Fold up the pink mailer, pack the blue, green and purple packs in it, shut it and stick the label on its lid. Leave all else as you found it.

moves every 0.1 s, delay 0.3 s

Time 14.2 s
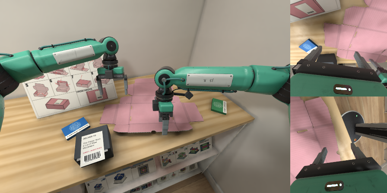C540 R518607325501597476503476403059e608543316 L467594366500594467600500501110e393544326

R500503485519500501500e502485495 L548515507493500499500
R501507487519500501500e500489497 L546516508494499499500
R501513490519500500500 L543519507494499500500
R500519494519500500500 L532527504496500500500
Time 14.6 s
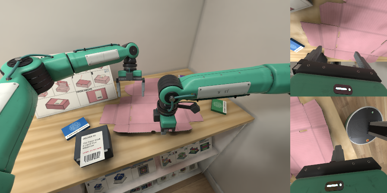C540 R518608319500600504502504400000e609537313 L487600369500590456600500501110e414548334

R499523498519500501500 L517539502498500500500e524522503
R499519500514500501500 L504535501e511518502
R498510500507500500500 L500519500e505510500
R499502500502500500500 L500504499
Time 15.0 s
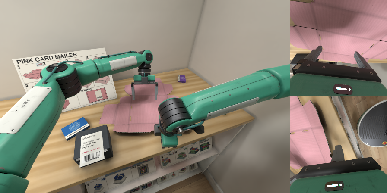C540 R518615317499595531502531405000e606537315 L501612371500587450600501502110e430556337

hold
hold
R500499499
hold
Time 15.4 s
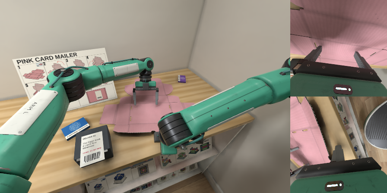C540 R518618317499593537502537407000e605538316 L502617372500587450600500502110e431558337

L499499499
hold
L499499499
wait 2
R499500512 L500504498
R498499525501499500500 L500508498
R499491528502499500500 L500512498
